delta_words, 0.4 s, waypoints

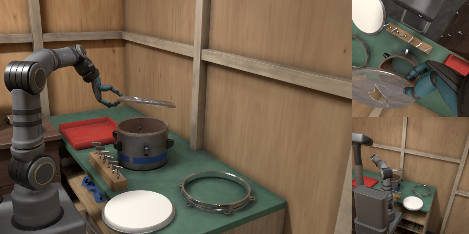R -204 362 1275, 93 32 19, -31 95 -6, 13, tips 7 26 103, 19 50 104, 7 53 105. Base. Camera 618, 1 32 95, 100 -2 0

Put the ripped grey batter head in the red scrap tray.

R right 1 up 2 tipaway 0 close 13t506525490i499492497m498487495
